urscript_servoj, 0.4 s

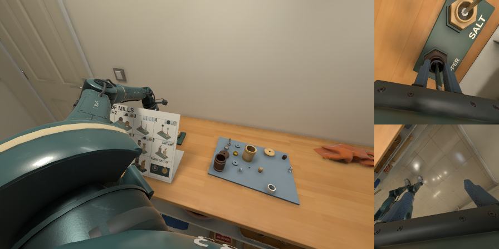R joints 134 4 110 77 41 83 110, 390 -546 1254, 0 0 -100, 0 -100 0, 110. L joints 90 74 -124 46 -53 65 -83, 404 662 946, 13 -13 -98, -70 -71 0, 27. Torso joints 499. Base. Head 47 37. Camera 89 64 1441, 55 58 -60, 73 -68 0
servoj([2.3454, 0.0681, 1.9143, 1.3523, 0.7238, 1.4430, 1.9205]) # right
rq_move(0) # right
servoj([1.5709, 1.2830, -2.1679, 0.7991, -0.9278, 1.1267, -1.4443]) # left
rq_move(192) # left
set_torso([0.499])
set_base([0.000, 0.000, 0.0000])
set_head([0.8186, 0.6450])

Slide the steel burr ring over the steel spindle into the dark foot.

servoj([1.5716, 1.2838, -2.1672, 0.8003, -0.9294, 1.1268, -1.4434]) # left
rq_move(157) # left
set_head([0.8173, 0.6446])
